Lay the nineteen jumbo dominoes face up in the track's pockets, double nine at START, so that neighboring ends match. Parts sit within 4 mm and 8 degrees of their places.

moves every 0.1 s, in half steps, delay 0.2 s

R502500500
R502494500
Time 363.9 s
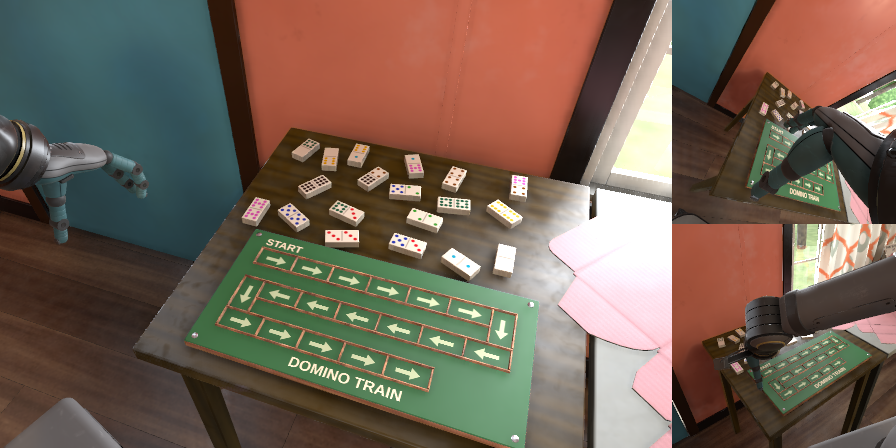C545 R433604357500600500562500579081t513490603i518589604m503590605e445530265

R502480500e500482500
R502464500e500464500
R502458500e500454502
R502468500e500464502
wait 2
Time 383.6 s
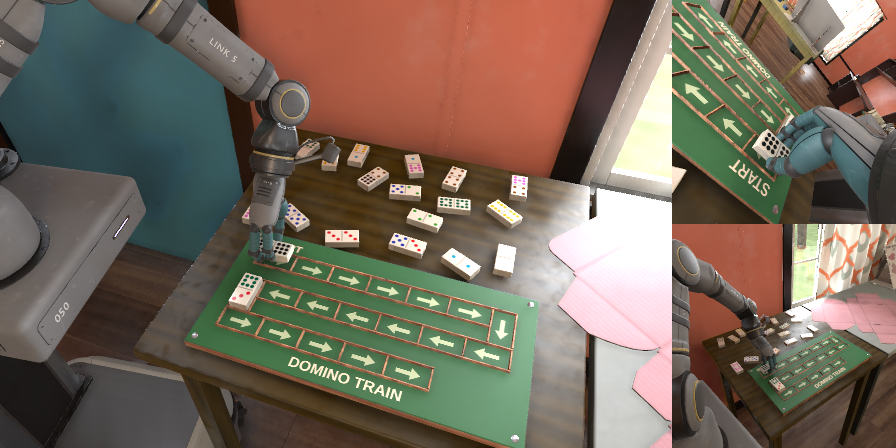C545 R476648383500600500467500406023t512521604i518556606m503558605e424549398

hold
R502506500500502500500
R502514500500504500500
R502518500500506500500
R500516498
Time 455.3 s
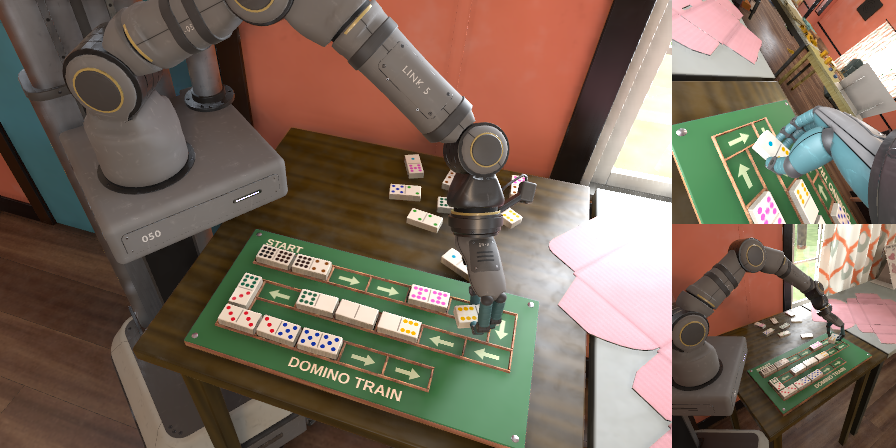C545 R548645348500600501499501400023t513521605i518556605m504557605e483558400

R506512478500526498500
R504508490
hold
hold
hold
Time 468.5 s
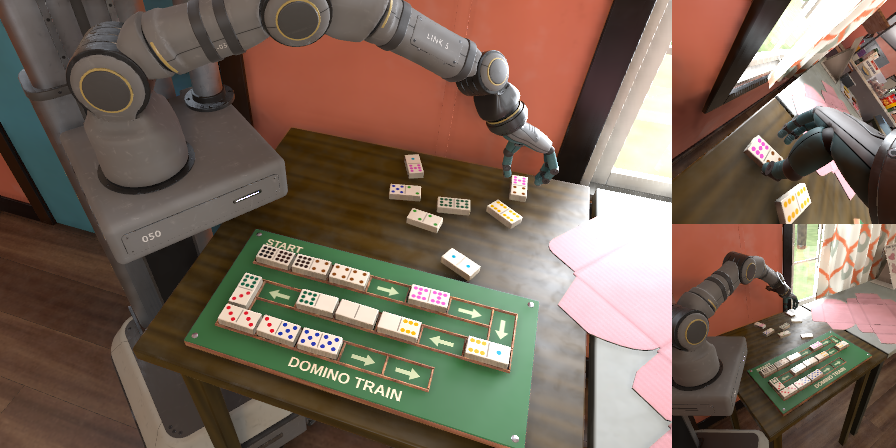C545 R583650427500600500596500473040t513513605i518566606m504565605e488569416

R498528500t500506500i500496500m500497500
R498534500t500508500i500494500m500495500
R498528500m500495500
Rt500506499i500493499m500495500
R498506498t500506499i500493499m500495500
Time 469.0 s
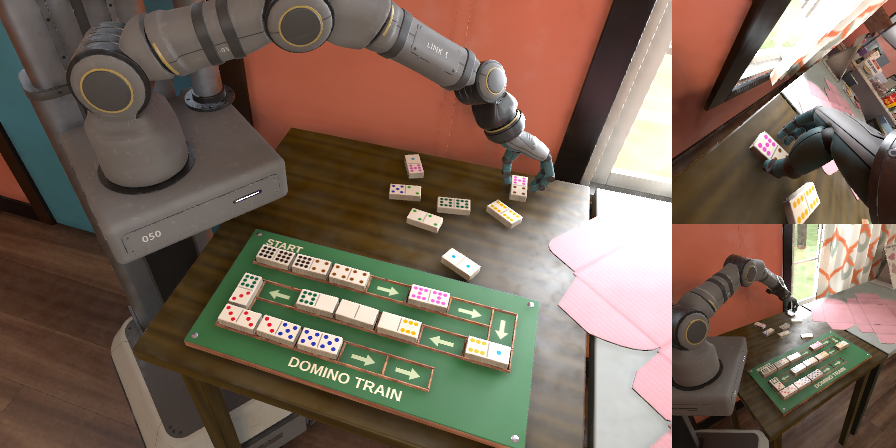C545 R583655427500600500596500473031t513518605i518562606m504562605e489571417

Rt499503500i500496500m500495500
Rt500502500i500499500m500499500
Rt500508498i500496499m500499499
R498498498t501513496i500493498m500498499
R500490498t501515496i500491498m500496499
R500476498i499490497m500495498
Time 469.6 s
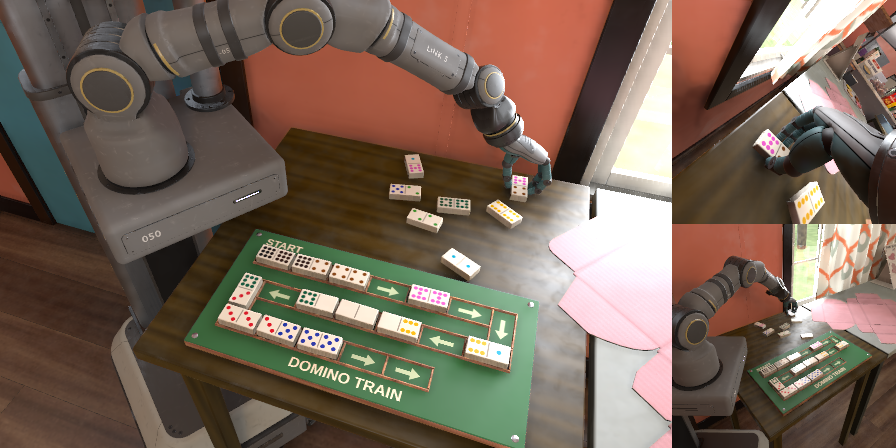C545 R583656427500600500596500473024t513521605i518558605m504559605e489572417

R498456496
R490442492500504500500
R474444476500518500500i500491498
R452456458500534500500
R428476433500552500500e466432514
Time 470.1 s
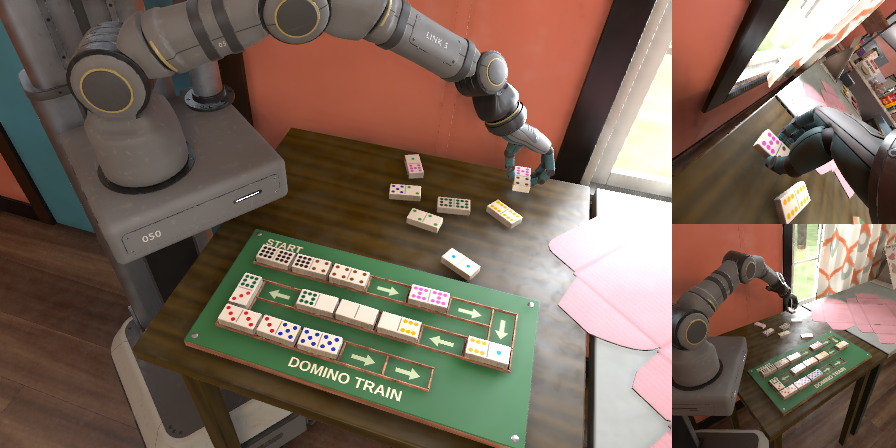C545 R582649426500600500596500472023t513522604i517557605m503558605e488568416

R411488417500566500500
R401496405500574500500
R399498401500576500500
R397498401500578502500
R397500401500578502500
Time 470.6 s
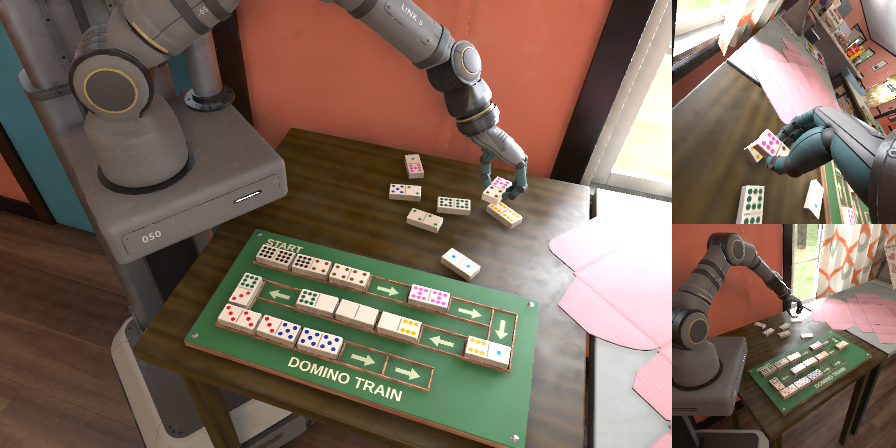C545 R565644410501600500575500434023t513522604i518557605m503558605e480553419

R395500403500578502500
R397500403500576502500
R395500403498576502500
R397500403498576502500
R399502403500576502500
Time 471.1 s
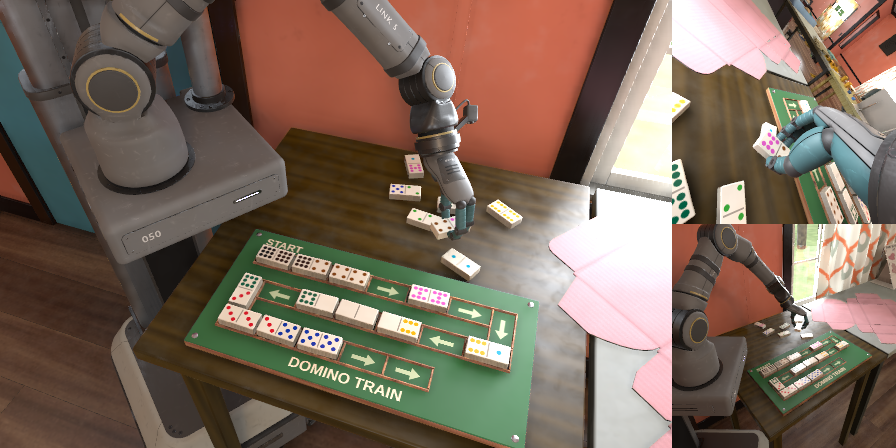C545 R543644389501600501526501403023t513522604i518557605m503558605e474546420

R405506409500572500500
R421512425500558500500
R442516446500542502500
R466514468500524502500
R484510484500512502500
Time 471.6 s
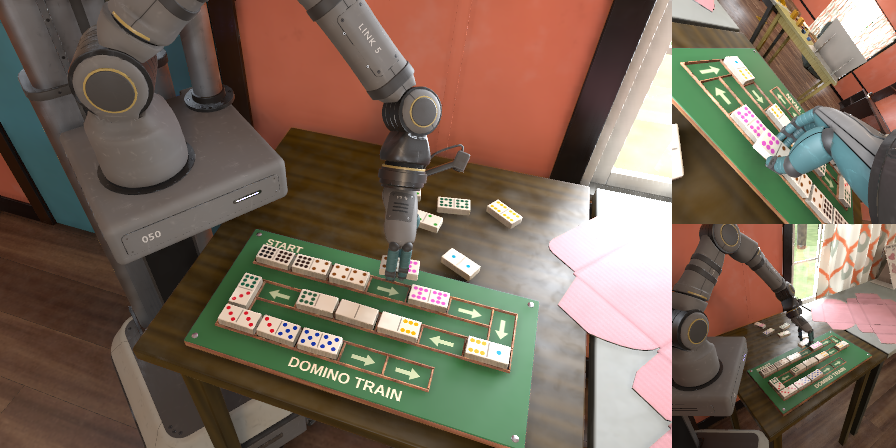C545 R522646370501600500474500403023t513522604i518557605m503558605e473544415

R494506494
hold
hold
R500498500
hold
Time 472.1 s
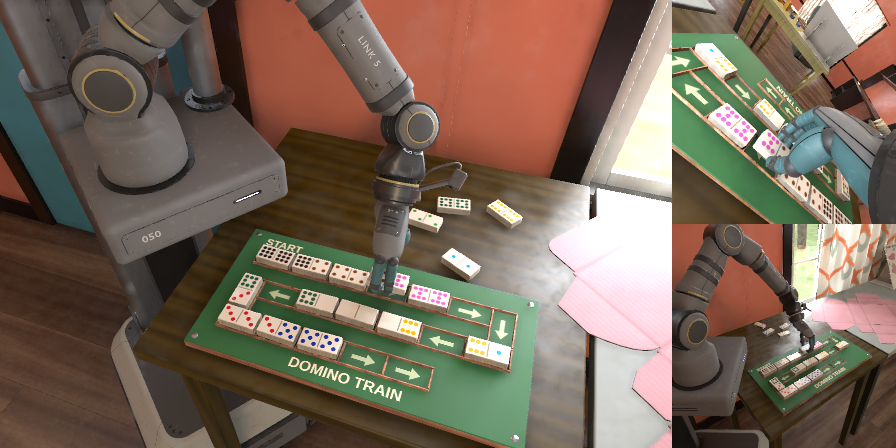C545 R520648367500600500467500406023t513522604i518557605m503558605e475545414

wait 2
R498508500500502500500
R498518500
R498522500
R500518500
R500510500
R500508498
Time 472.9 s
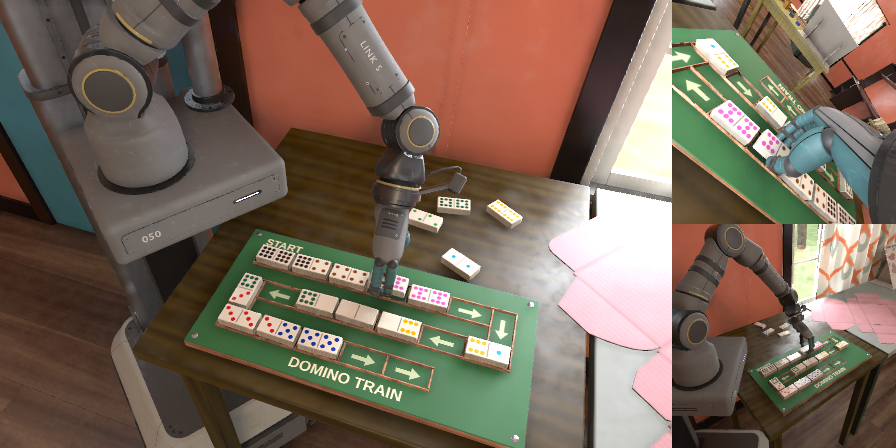C545 R519650368500600500466500406023t513522604i518557605m503558605e476547414

R498504498
hold
hold
Rt502514496i499490497m500496499
hold
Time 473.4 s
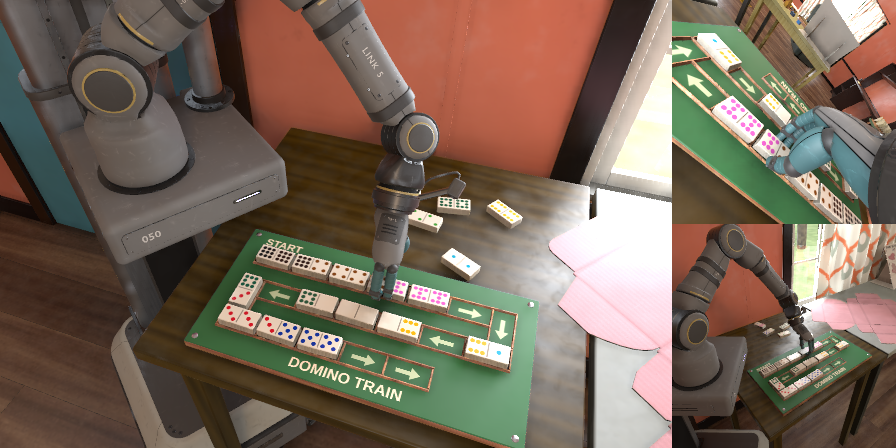C545 R519652368500600500466500406023t513522604i518557605m503558605e477548414

Rt502511497i500493498m500497499
Rt500504500i500498500m500499500
R500502498t500499500i501500500m500501500
Rt499499500i500501500m500501500
R500498498t500498500i500502500m500502500
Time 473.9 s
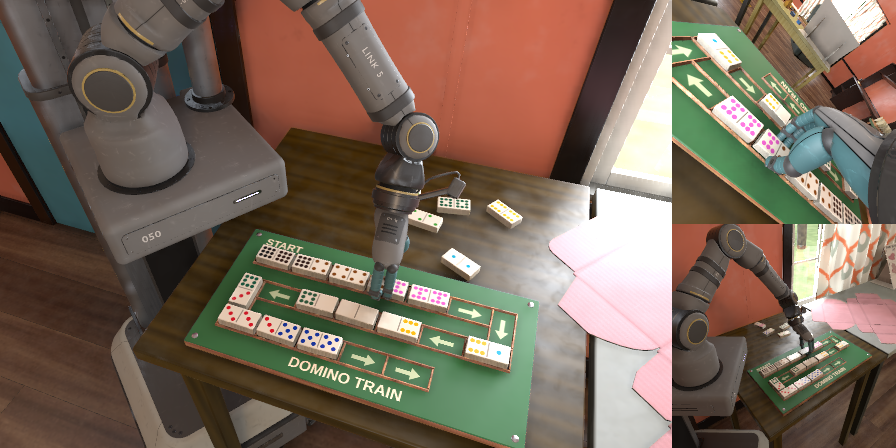C545 R520652368500600500466500406025t513521605i518558605m503558605e477548414

R498490500t500498500i500503500m500503500
R498484500t500494500i500506500m500506500
R500472506t500494500
R504462518500498498500m500503500
R510462550500494498500
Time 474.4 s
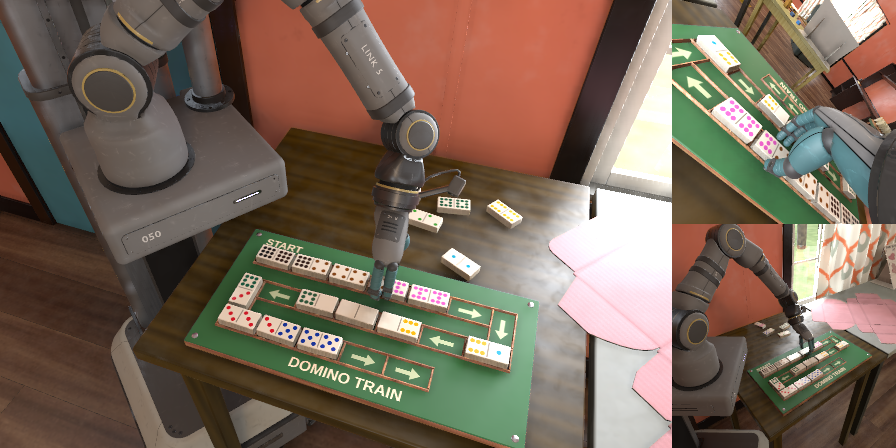C545 R520651368500600500466500406034t513517605i518563606m503563605e476547414

R515470584500490500500
R523484616500488502500
R527492634500486500500
R529498644500484500500
R529500648502482500500
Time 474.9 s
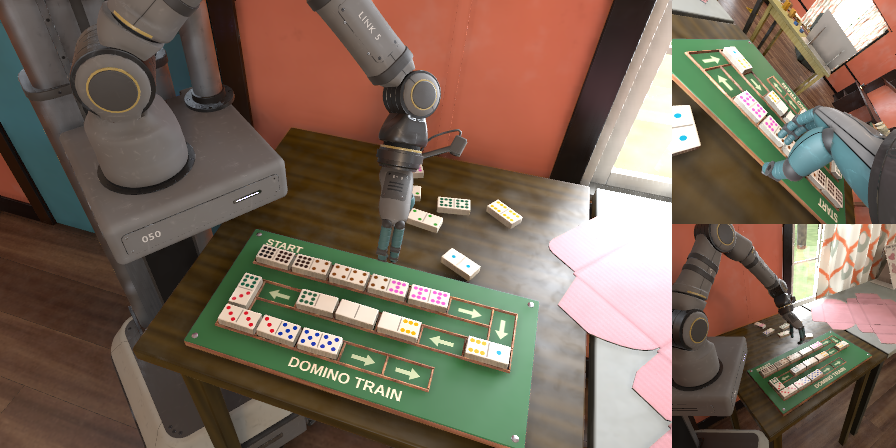C545 R523644384500600500471500404039t513513605i518565605m503565605e472543419

R529504646502484500500
R527510638502484500500
R523520612500488500500
R515526580500490500500
R510526544
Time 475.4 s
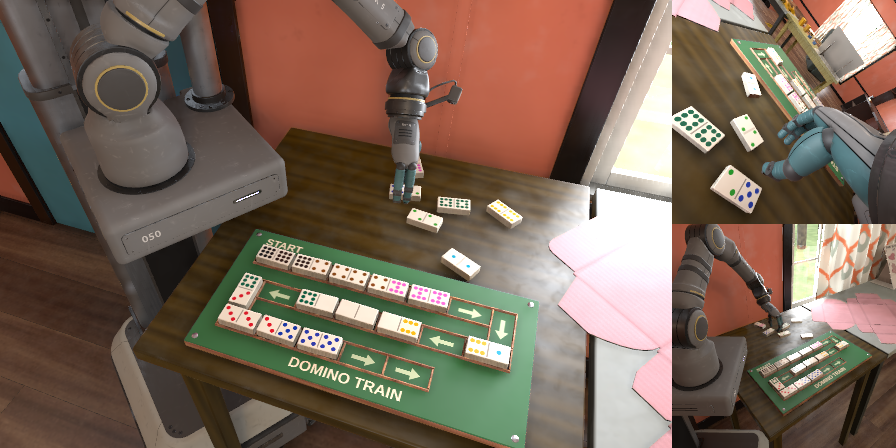C545 R530645416500600500484500401039t513513605i518565605m503565605e472547430

R504518518
R500510504
hold
hold
hold
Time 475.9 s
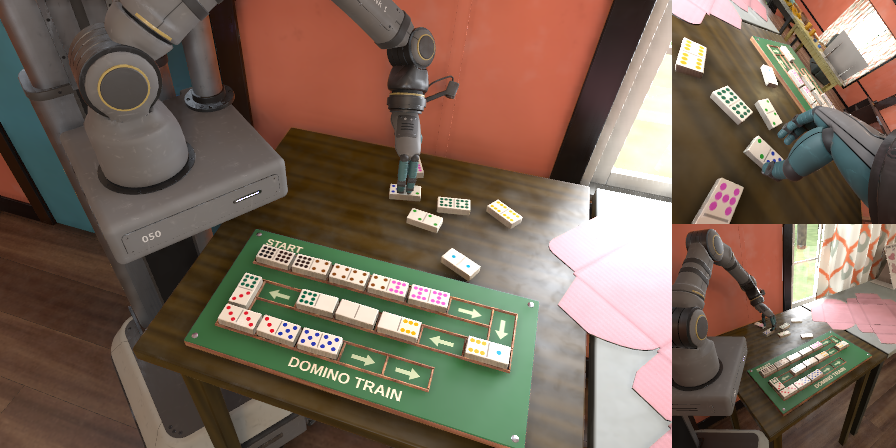C545 R531650424500600500487500401039t513513605i518565605m503565605e474552435

R500516496
R500530496t500505500i500497500m500497500
R500536498t500507500i500495500m500495500
R500528498i500495500
Rt500506500i500494500m500495500
Rt500505500i500494500m500495500
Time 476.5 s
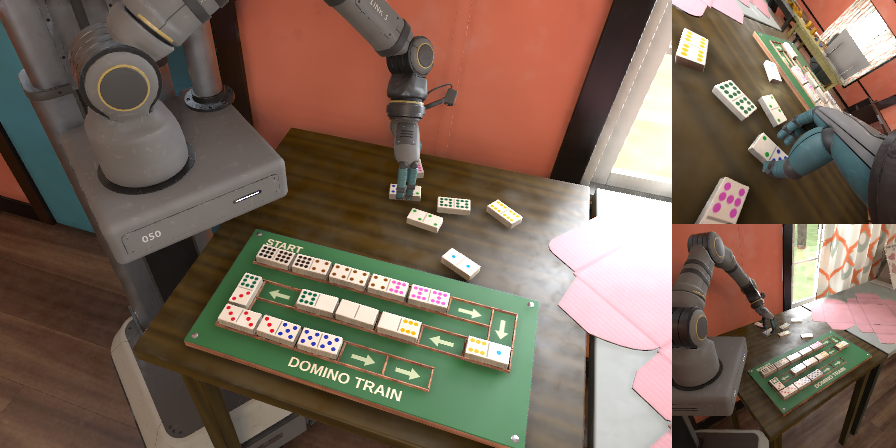C545 R531654424500600500487500401034t513517605i518563605m503563605e476555436

Rt500505500i500494500m500495500
Rt500503499i500498499m500499500
Rt500508497i500496498m500499499
Rt501514496i500493498m500498499
R498490498t501515496i499491498m500496499
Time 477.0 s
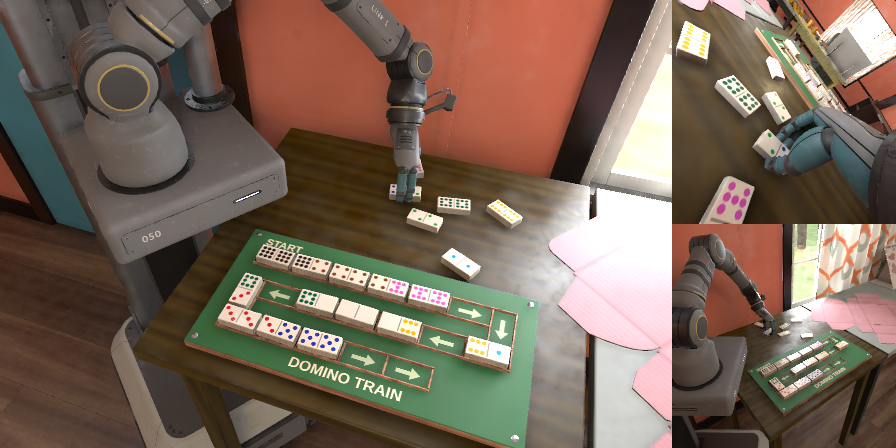C545 R531656424500600500487500401025t513520605i518558606m503558606e476556436

R498476498m500496499
R498456494
R496442486m501495498
R490444460500502500500
R481456428500506500500
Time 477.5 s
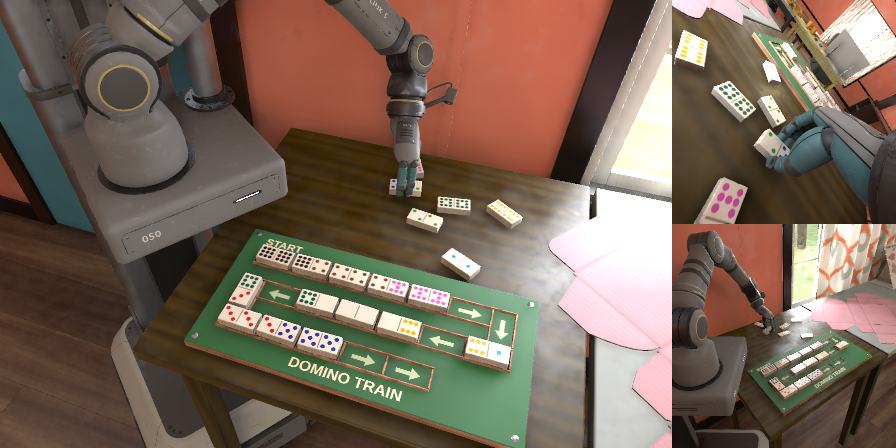C545 R531651424500600500487500401023t513522604i517558605m503559605e475554435

R471476388500508500500
R465490360500510500500
R461498344500510500500
R459500340500512500500
R457498338500512500500
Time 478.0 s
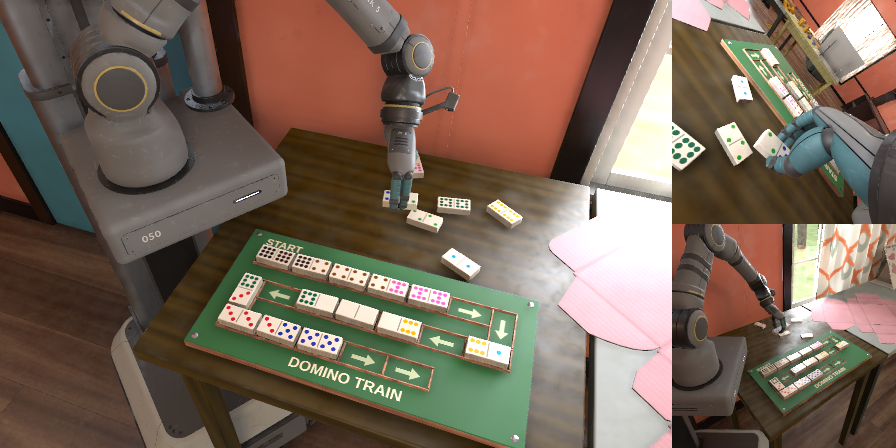C545 R526645403500600500482500402023t513522604i517558605m504558605e471545428

R457498338500512500500
R457498338500510500500
R459500340500510500500
R459502342500512500500
R461506352498512500500
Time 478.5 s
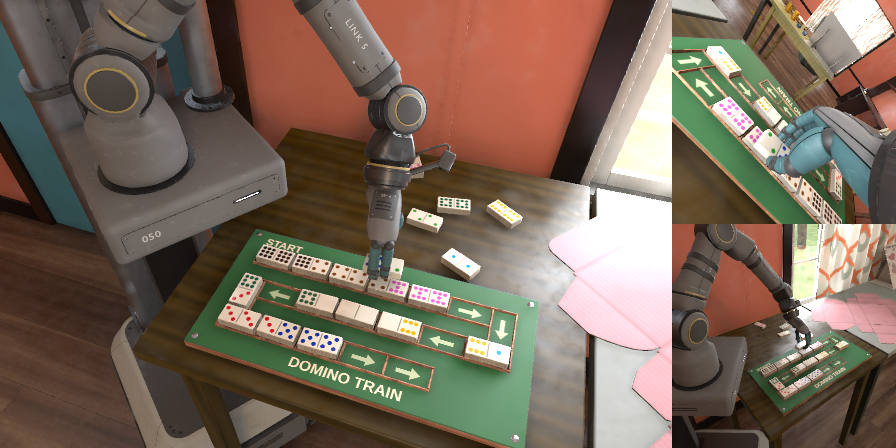C545 R517645368500600501473501404023t513522604i517558605m504558605e470541416

R467510378
R477514410498506500500
R486514448
R494510476
R498504494
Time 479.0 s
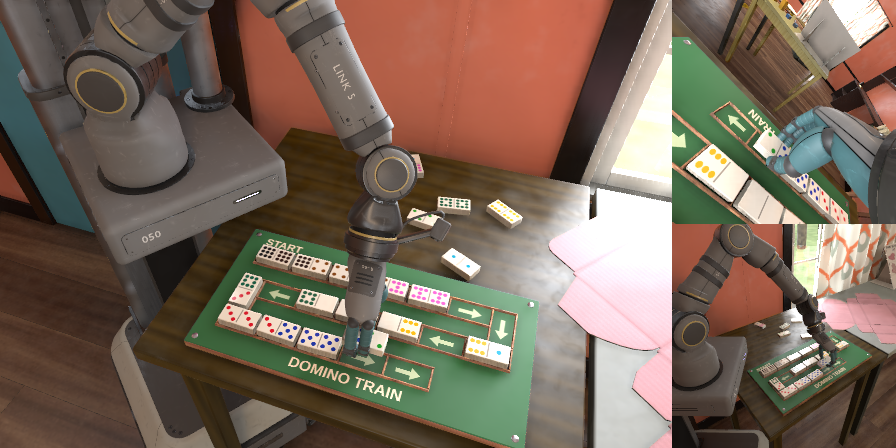C545 R510647340500600500467500406023t513522604i517558605m504558605e473544404

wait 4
R498500500
hold
hold
R500510502
R502520502500502500500
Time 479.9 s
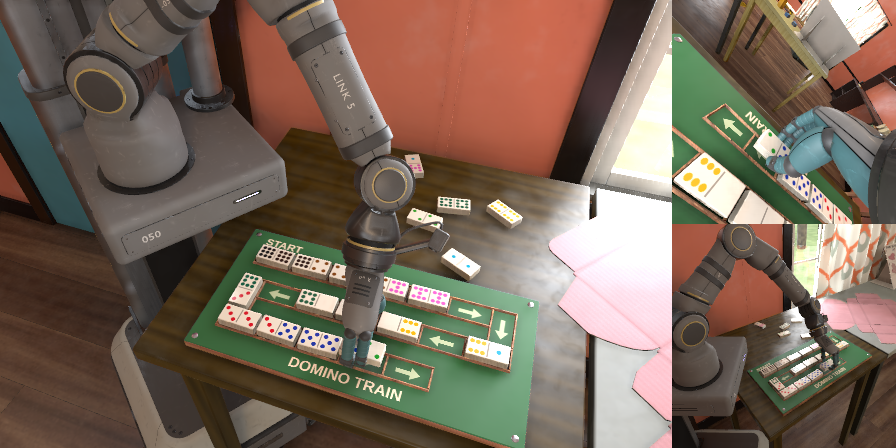C545 R509648339500600500466500406023t513522604i517558605m504558605e475545402

R502524502
R500518500
R498512500
R498508500
hold
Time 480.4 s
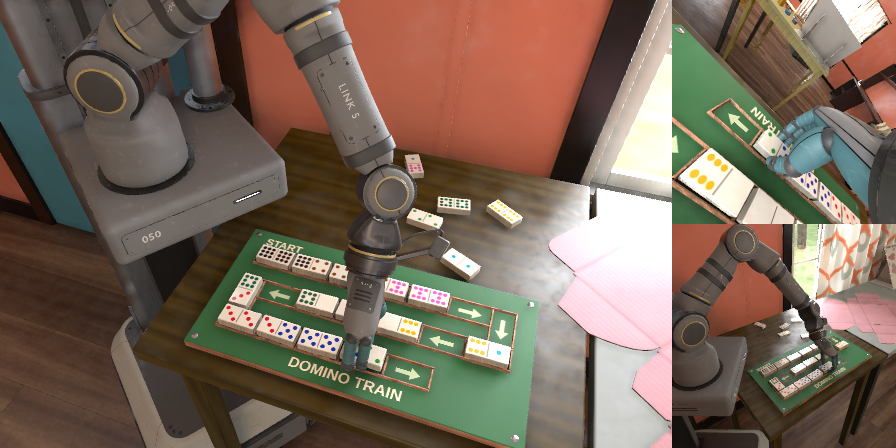C545 R510652339500600500466500406023t513522604i517558605m504558605e477548402

hold
hold
Rt501510498i500493498m500497499
R500502498t500503500i500498500m500499500
Rt500499500i500501500m500501500
R500498498t500499500
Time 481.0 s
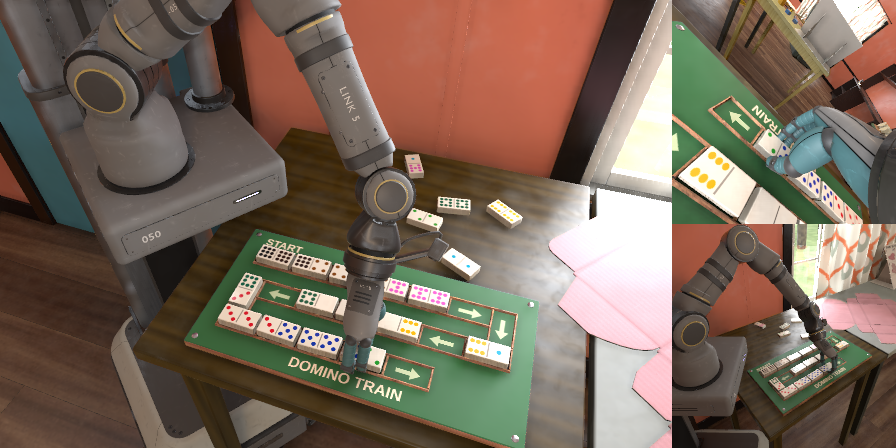C545 R510653339500600500466500406023t513522604i517558605m504558605e477548402

R498492500t500499500i500502500m500502500
R498484500t500498500i500503500m500503500
R502470506t500494500i500506500m500506500e482478496
R508460518t500493500e478472502
R520462548502504500500t500495500m500503500e482476518
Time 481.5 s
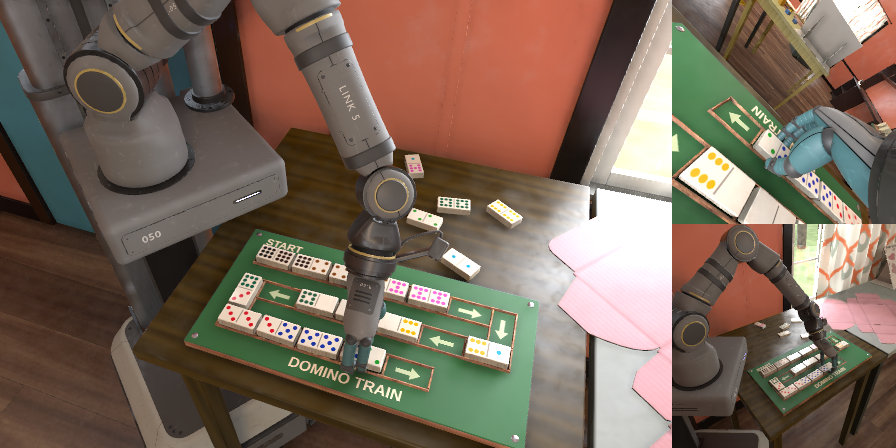C545 R510652339500600500466500406028t512520605i517560606m504561605e477548402

R533470580502506500500e490484536
R547484612500508500500e500496546
R555492630500508500500
R557498640500508500500
R559498642500508500500
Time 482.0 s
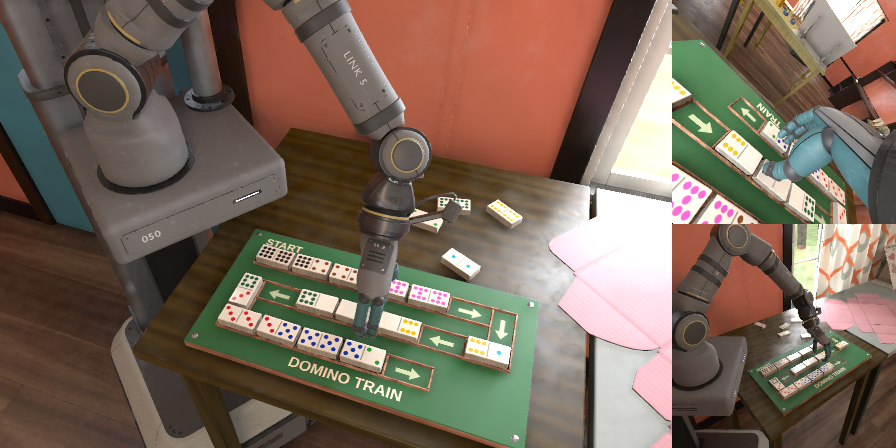C545 R515645352500600500463500407039t512514605i517565606m504565605e473544407

R559500642500508500500
R559500642502508500500
R557506640502508500500
R555510632502508500500
R545520608
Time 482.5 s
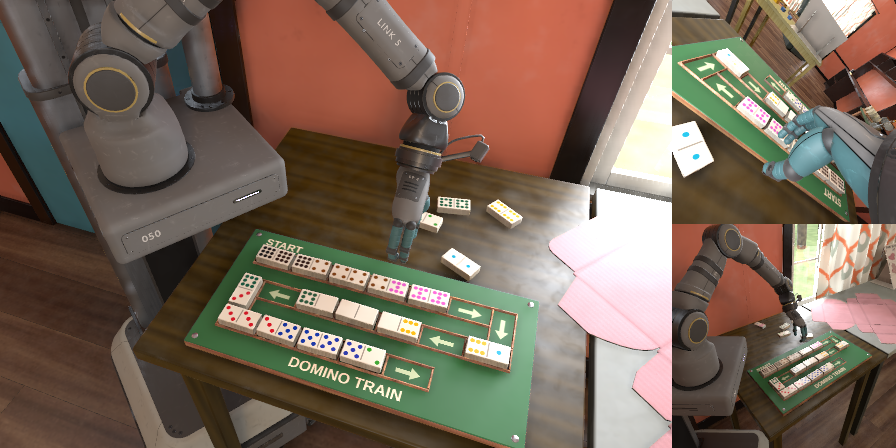C545 R528644383500600499457499410039t512514605i517565606m504565605e477548418

R531526578500504500500
R518526542
R508518518
R502510504
hold
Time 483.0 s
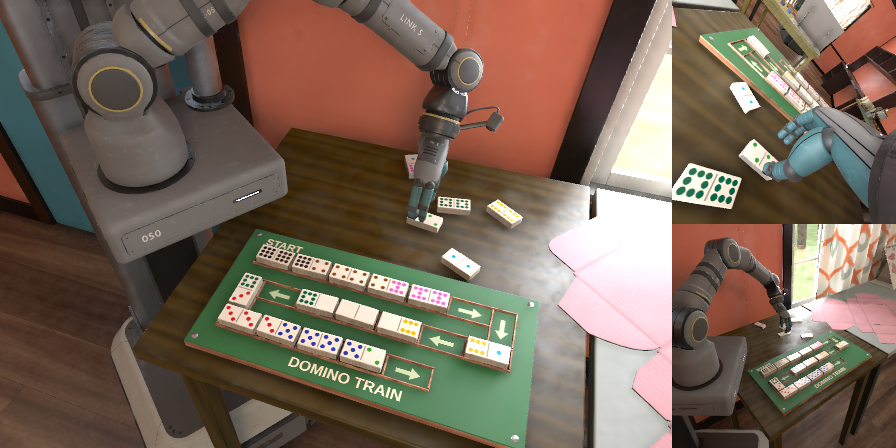C545 R538649406500600499453499412039t512514605i517565606m504565605e482559426

hold
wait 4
R500498496
hold
hold
hold
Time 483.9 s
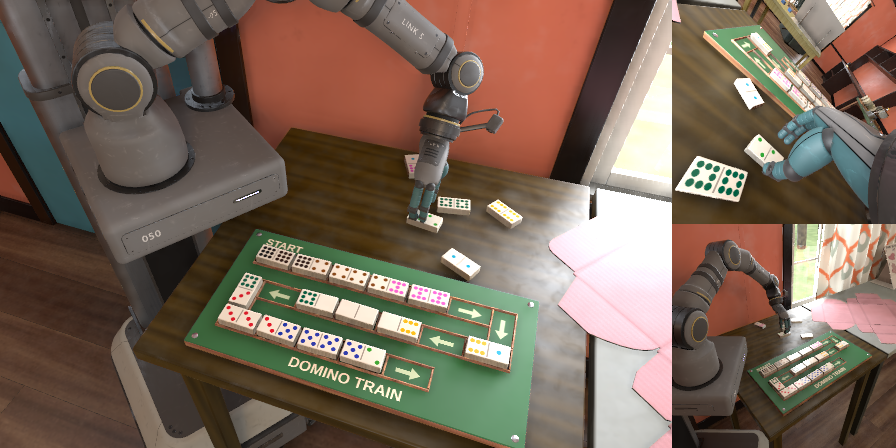C545 R538650407500600500453500412039t512514605i517565606m504565605e482560426

R498516498
R496532498502498500500t500504500i500497500m500497500
R496536498t500507500i500494500m500495500
R498526498
R498514498t500506500i500494500m500495500
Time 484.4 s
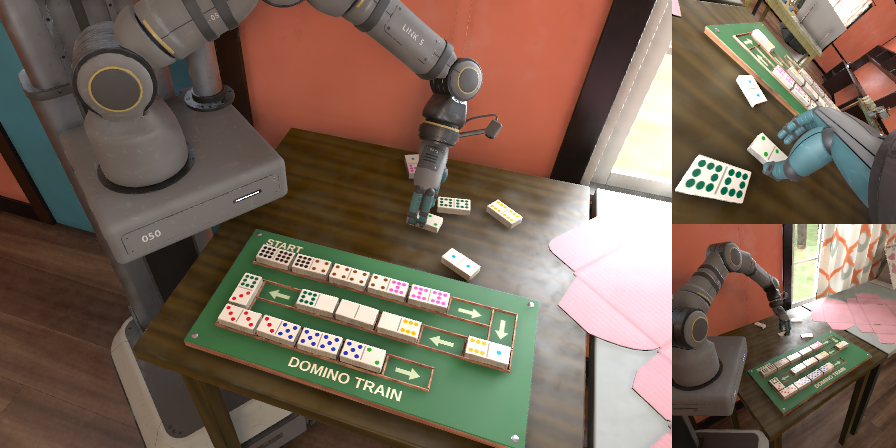C545 R538654406500600500454500411036t512515605i517564606m504564605e483561426

Rt500505500i500494500m500495500
Rt500502500i500494500m500495500
R500500498i500498500m499500500
Rt501507498i500496498m500499499
R500498498t501513497i500493498m500498499
R500490498t502516495i500491497m500496498
R498476498t501514496m500496499
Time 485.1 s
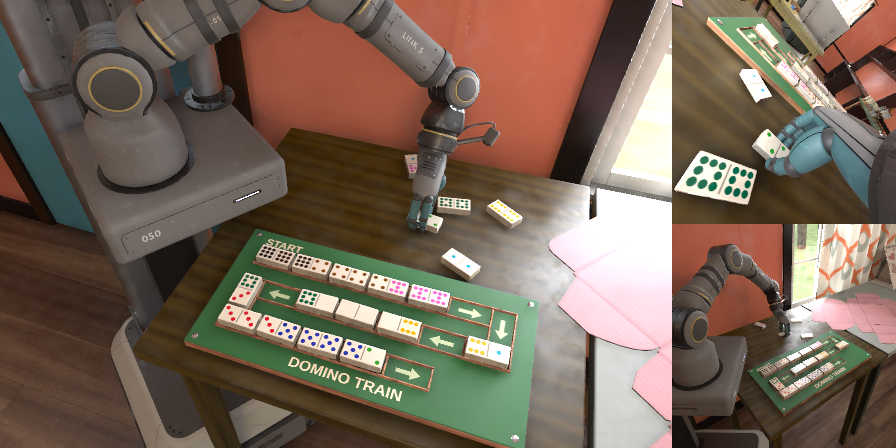C545 R538656406500600500454500411025t512520605i517558606m503559605e484563426

R498456494t501514496i500490497
R496442486m500495499
R492444458500498500500
R485458426500496500500
R479476386500494500500
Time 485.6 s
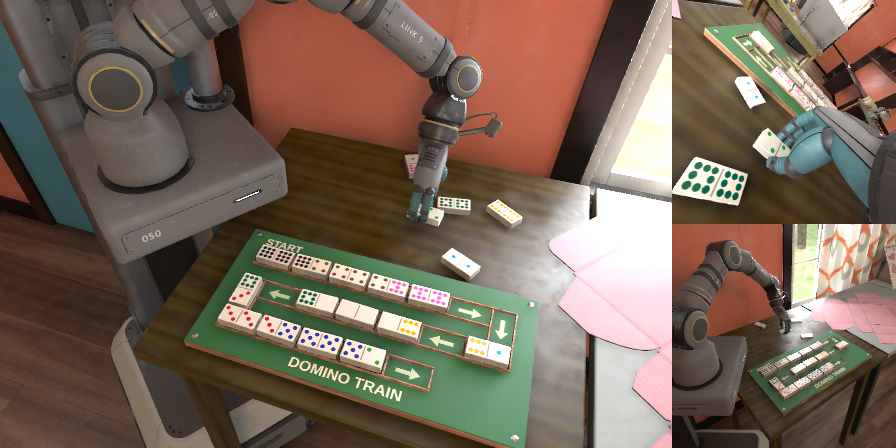C545 R538650406500600500454500411023t512522604i518557605m503558605e482559426

R473488360500492500500
R469496342500492500500
R467498336498492500500
R467500336498492500500
R467500336500492500500
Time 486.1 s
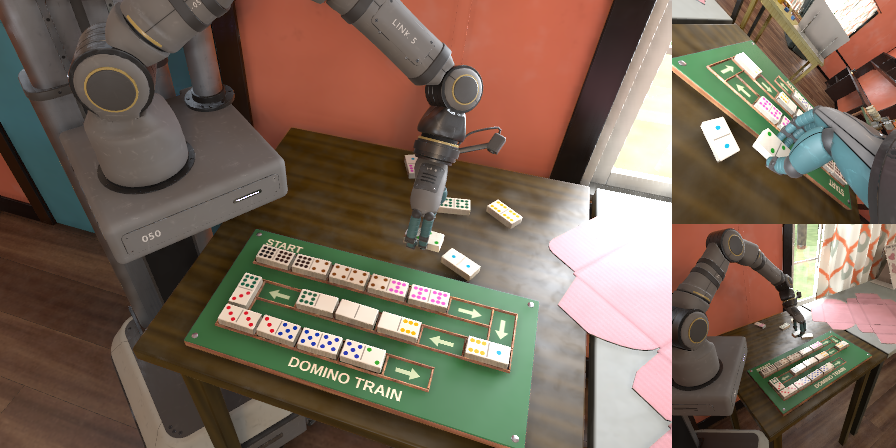C545 R533645382500600501458501409023t512522604i518557605m503558605e479551417

R469502340500490500500
R469504348500492500500
R475510376498492500500
R483514408
R490514448
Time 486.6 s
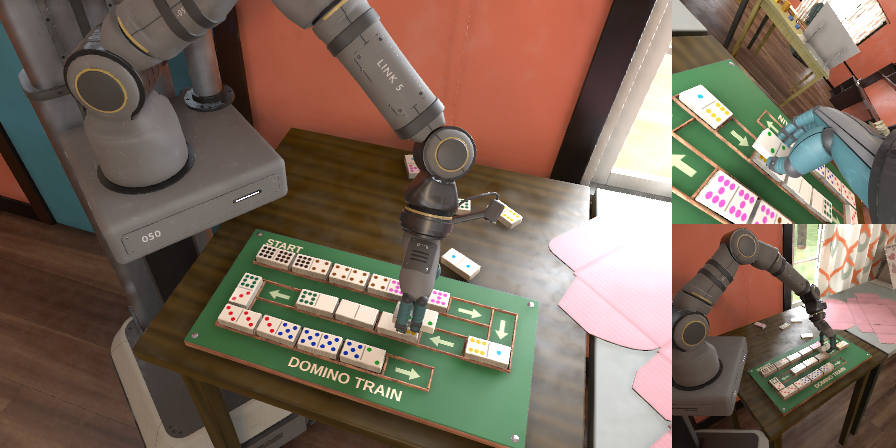C545 R526645346499600501464500407023t512522604i518557605m503558605e479551403

R494510476
R496504494500500498500
hold
R500500500
hold
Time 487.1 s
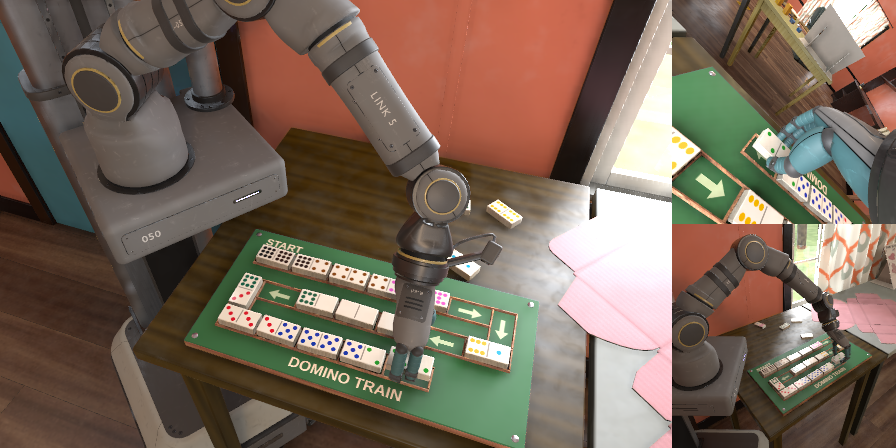C545 R524648334500600500466500406023t512522604i518557605m503558605e480554397

hold
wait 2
R496508500
R496518500
R496522500
R498518500
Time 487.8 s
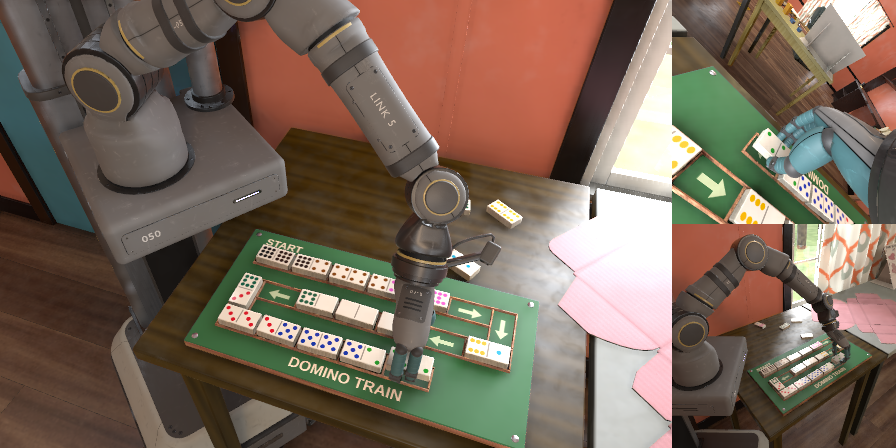C545 R524649334500600500466500406023t512522604i518557605m503558605e480554397

R498510500
R498506500
hold
R498502498
Rt502514497i499490498m501495498
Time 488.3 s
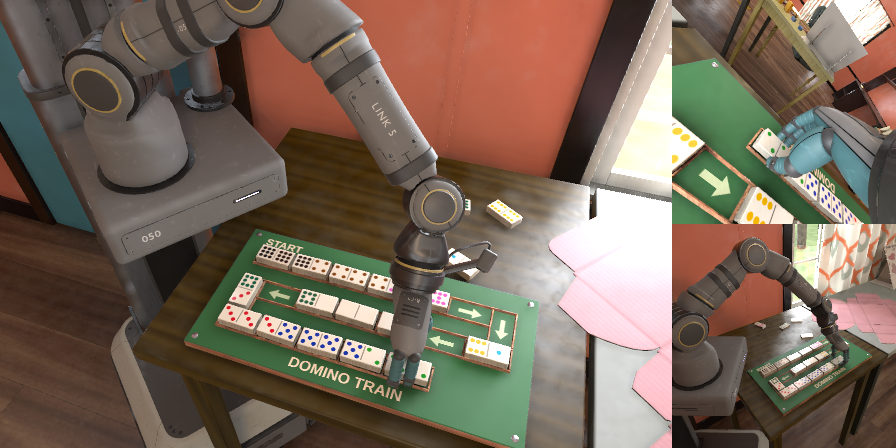C545 R523652334500600500466500406023t512522604i518557605m503558605e481556397

hold
hold
hold
Re506506512
Re512512528
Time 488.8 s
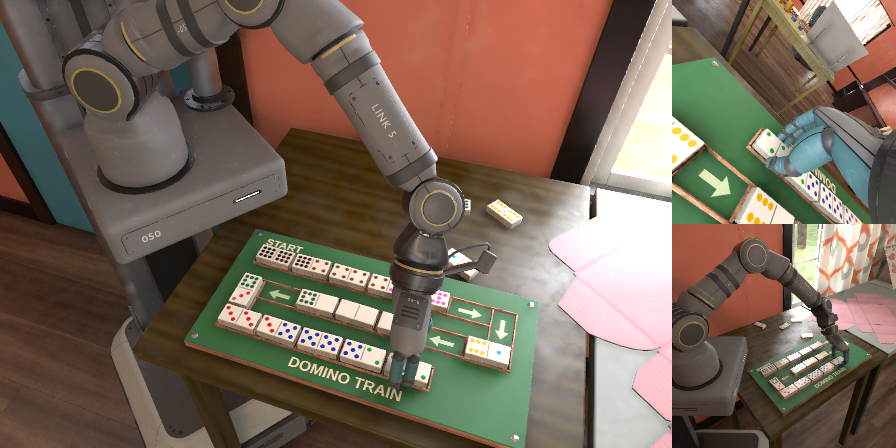C545 R523652334500600500466500406023t513522605i518557606m504558605e481556397

Re516518540
Re518520542
R500500500t501507498i500495499m500498499e514518534
Rt500500499i500499500m500499500e510512520
Rt500499500i500501500m500501500
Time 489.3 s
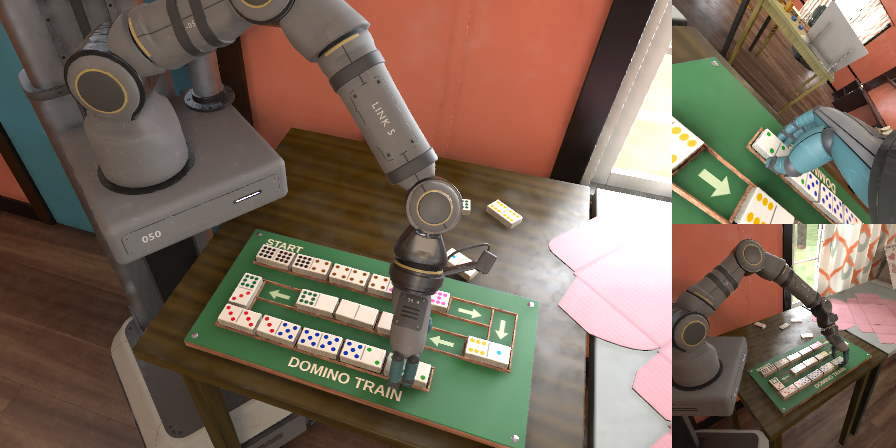C545 R523652334500600500466500406023t513522605i517557606m504558605e484558403

Rt500499500i500502500m500502500
R498496498t500499500i500503500m500503500
R498488498t500498500i500503500m500503500
R500476502500498500500t500493500i500507500m500507500
R504464510500494500500t500494500i500505500m500505500
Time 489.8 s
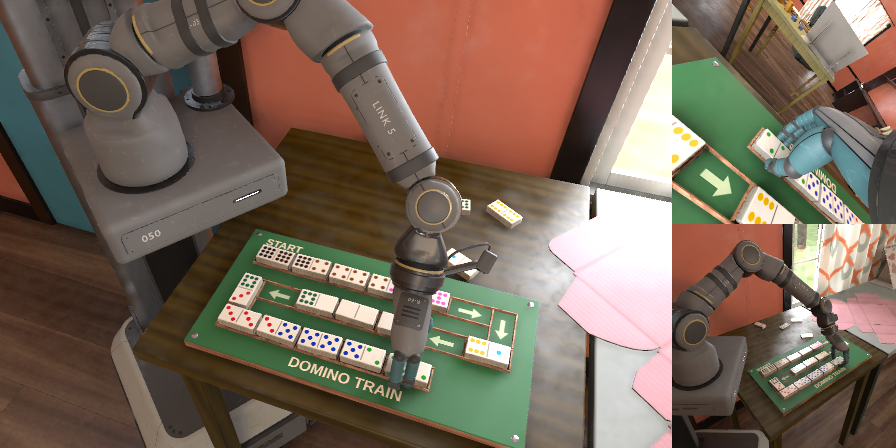C545 R524652334500600500466500406028t512519605i518560606m504560605e485560405

R514460534500482500500
R530466564500466500500
R541478596500446500500m499500500
R549490620500434500500
R549496634500426500500
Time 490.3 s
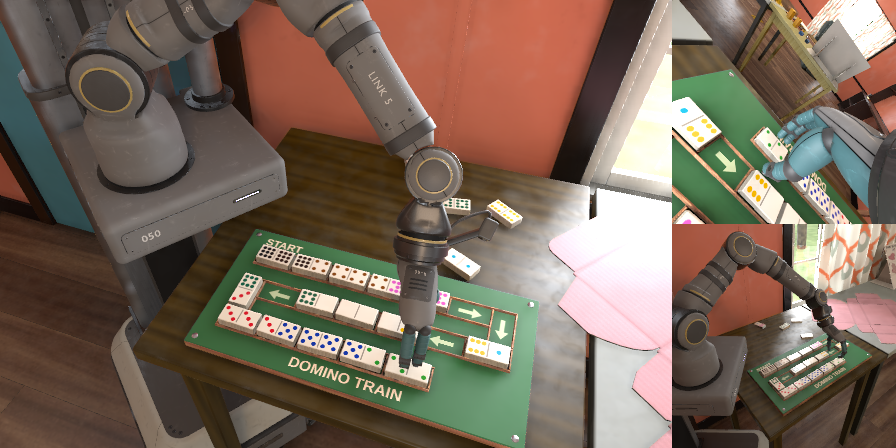C545 R527645341500600500479500402040t512513605i518565606m504566605e482554409

R547498642502424500500
R539500644502422500500
R533500644502422500500
R525500646500422500500
R521498646500422500500
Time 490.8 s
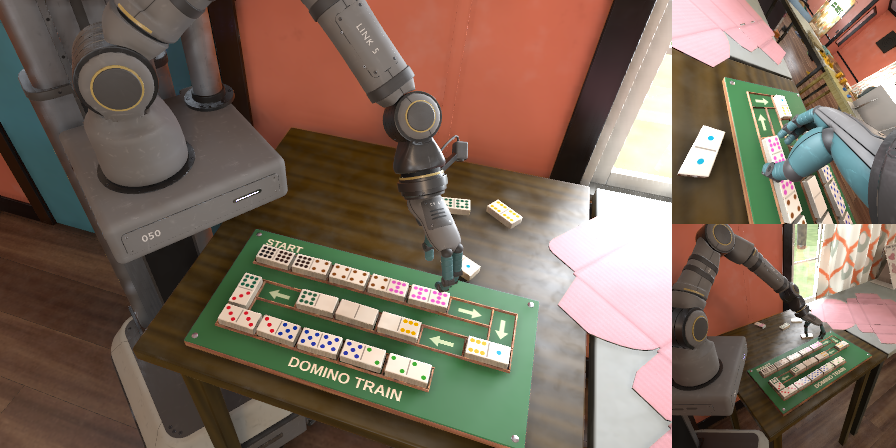C545 R537644372500600500536500407040t512513605i518565606m503566605e475546423

R513498648500422500500
R507498648502422500500
R501500650502422500500
R495500652502422500500
R489502650500424500500
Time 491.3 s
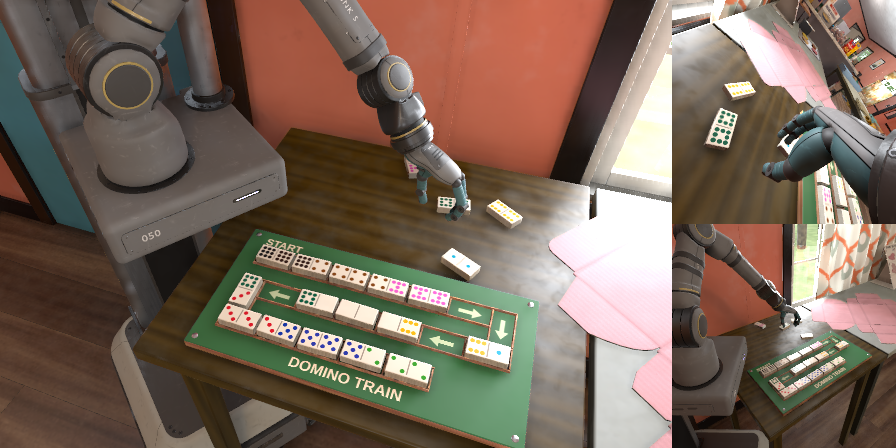C545 R541644405500600500582500443040t512513605i518565606m503566605e466542432

R483506648500426500500
R481514630500436500500
R481522602502450500500
R486526564502466500500
R492522532
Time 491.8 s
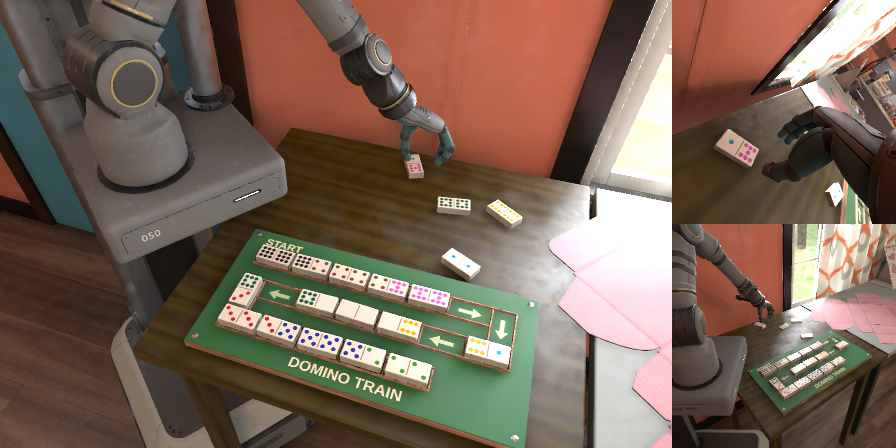C545 R539646437500600499600500495040t512513605i518565606m503566605e460540438

R498514510
hold
R500502498
hold
hold
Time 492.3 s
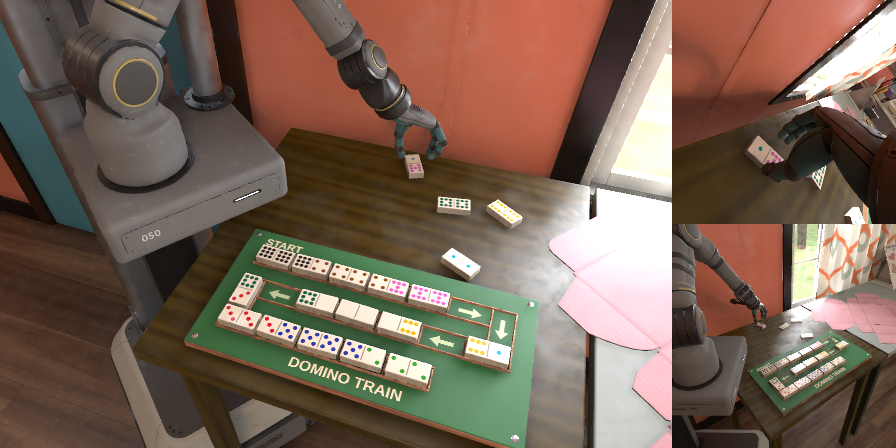C545 R538650443500600500600500506040t512513605i518565606m503566605e461543442

hold
R500516496
R500530496500498500500t500503500i500496499m500497500
R500536496t500506500i500494499m500495500
R500528496i500494500
Rt500505500i500496500m500495500
Rt500505500i500496500m500495500
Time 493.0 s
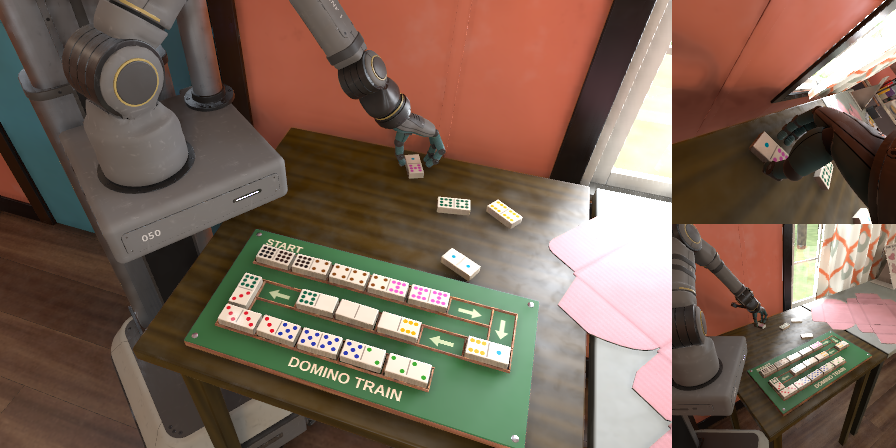C545 R538655443500600500600500507033t512516605i518561605m503562605e462546444

R498500498i500495500m500495500
Rt500502500i500495500m500495500
Rt500503499i500499500m501500500
R500498498t501509498i500497499m500499499
R500490498t501515497i500494498m500498499
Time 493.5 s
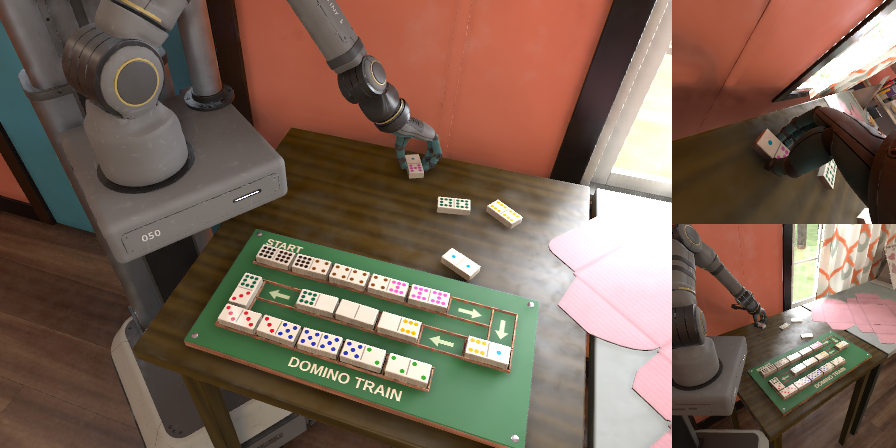C545 R538656443500600500600500507025t512519605i518557606m503557605e463548446

R500476498t501515496i500492497m500496498
R500456496500502500500i499490497m500494498
R500440490500506500500
R502442468500520500500
R506456444500536500500
